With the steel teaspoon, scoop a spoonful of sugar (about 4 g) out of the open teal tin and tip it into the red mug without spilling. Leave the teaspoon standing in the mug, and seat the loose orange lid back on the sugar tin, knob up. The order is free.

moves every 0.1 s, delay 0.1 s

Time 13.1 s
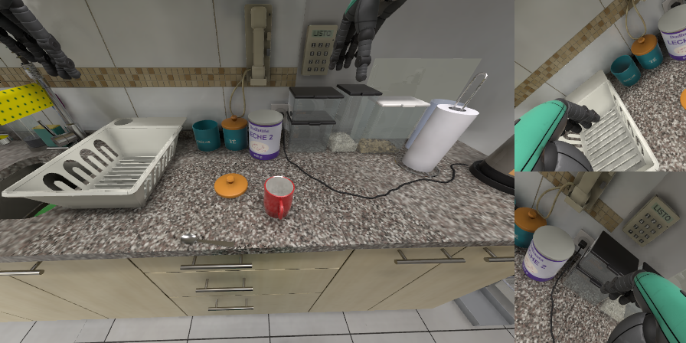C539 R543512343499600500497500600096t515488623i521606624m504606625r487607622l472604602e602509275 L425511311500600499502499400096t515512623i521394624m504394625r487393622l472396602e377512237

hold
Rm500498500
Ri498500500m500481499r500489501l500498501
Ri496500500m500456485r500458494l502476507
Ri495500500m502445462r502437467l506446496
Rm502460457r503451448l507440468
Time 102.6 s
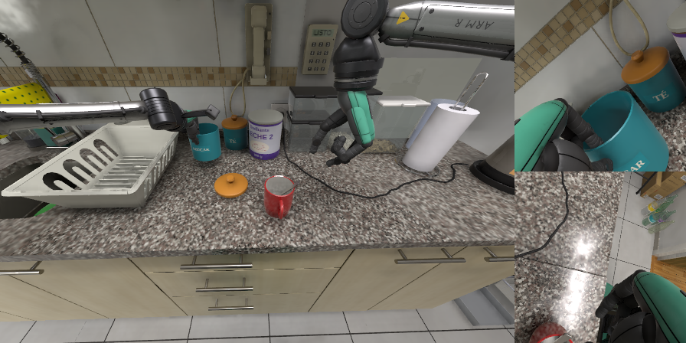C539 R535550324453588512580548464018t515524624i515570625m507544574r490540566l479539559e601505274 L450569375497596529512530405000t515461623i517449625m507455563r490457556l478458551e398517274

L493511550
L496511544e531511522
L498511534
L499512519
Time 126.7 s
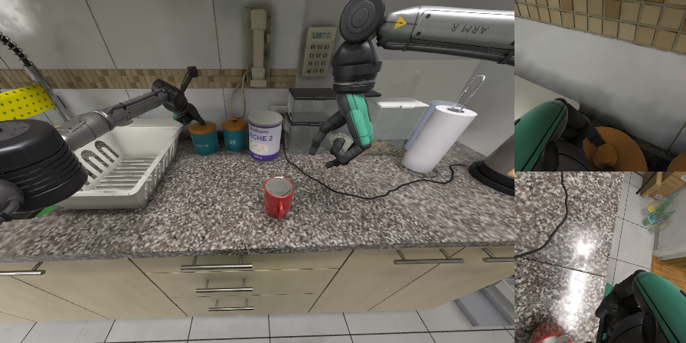C539 R535551324453588512580548464018t515524624i515570625m507544574r490540566l479539559e601506274 L444569413543580542572497431010t514471624i515436625m507455562r490457556l478458551e425532292

hold
L500506501
Lt501481494
hold
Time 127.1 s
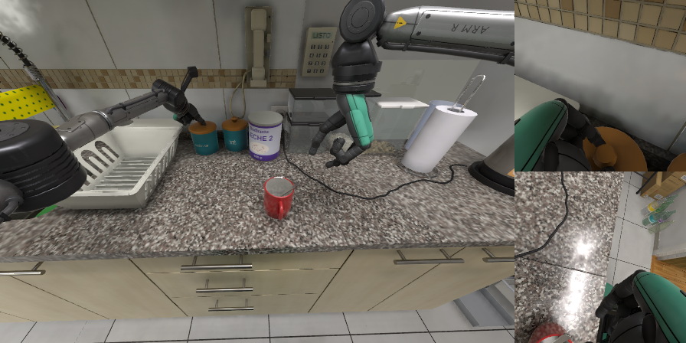C539 R535551324453588512580548464018t515524624i515570625m507544574r490540566l479539559e601506274 L444569413543580542572497431010t514470624i515436625m507455562r490457556l478458551e425532292

hold
L500502501
L500503501t501485496i503516495
Lt500495499i501505499
Lt500501500i500499500
Lt500501500i500499500
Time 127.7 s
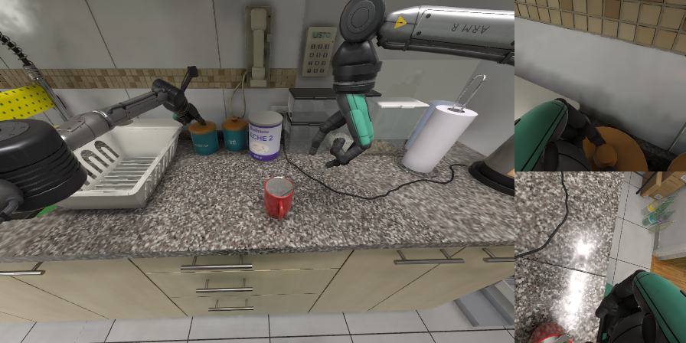C539 R535551324453588512580548464018t515524624i515570625m507544574r490540566l479539559e601506274 L444569413543580542572497431012t514471624i515435625m507455562r490457556l478458551e425532292

Lt500502500i500498500
Lt500502500i500498500
L501503500t499506500i499494500m500501502r500501501l500501501
Lt500512500i499488500m500501505r500503503
Lt500513500i499486500m500501506r500502506l500501504
Lt500511500i499487500m500500506l501501503
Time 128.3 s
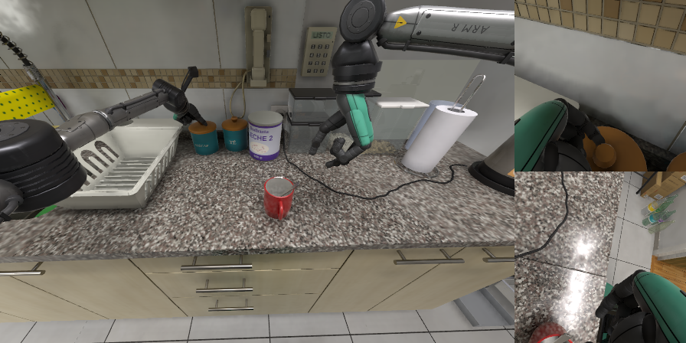C539 R535551324453588512580548464018t515524624i515570625m507544574r490540566l479539559e601506274 L444569413543580542572497431023t515480624i515429625m507456566r490460558l478459552e425532292

Lt500503500i499490500m499500506r500500503l501501506
Lt500498501m499500505r500500502
Li499494501r500500502l500501504
Lt500497500i499498501r500500502l500500502
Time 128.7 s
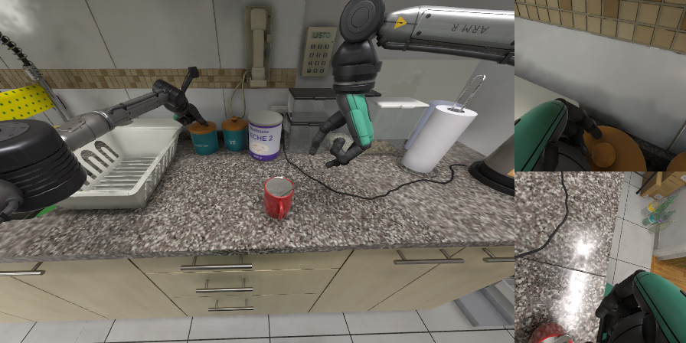C539 R535551324453588512580548464018t515524624i515570625m507544574r490540566l479539559e601506274 L444569413543580542572498431033t515485624i515419625m506456573r490460563l478461558e425532291

Li499500501r500500502
Li500503500r500500502
Li500504500
Li500504500
L500500499i500505500
L500490496
L500479490499500499500i500505500
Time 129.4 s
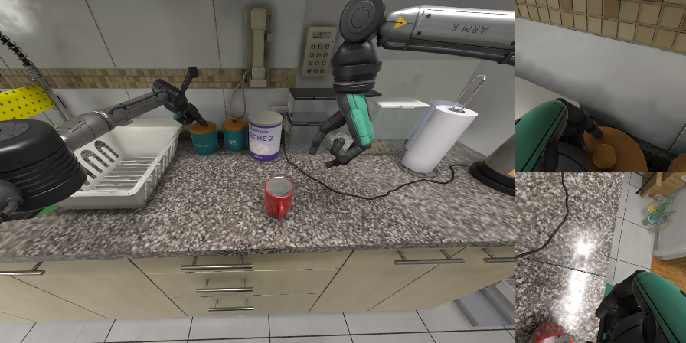C539 R535551324453588512580548464018t515524624i515570625m507544574r490540566l479539559e601506274 L444569413543580542572498431030t515483624i515419626m506456574r490460566l478461559e425532291

L499470477t501491499i501507499m500500499r500500499l501500499
L500469463t501483497i501515497m501500497r500500497l501500497
L499473453t500502500i500499500m500500501r500500501l501500500e451483472
L500479449i499494501l500500501e456486471
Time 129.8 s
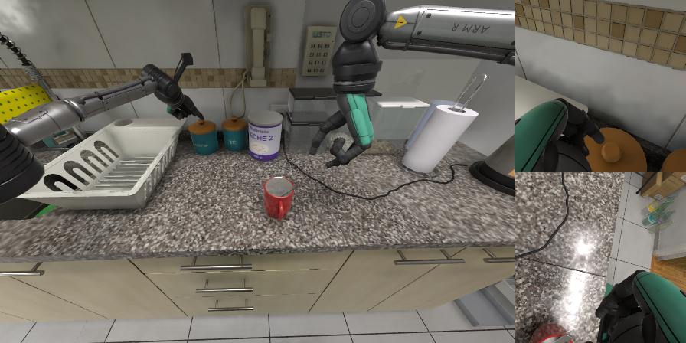C539 R535551324453588512580548464018t515524624i515570625m507544574r490540566l479539559e601506274 L444559404543580542572497431017t516475623i516430624m506456572r490460564l479461558e413527286

L500483449m500500502r500500502e461491470
L501484454e469494473
L501489465e479495480
L501492477
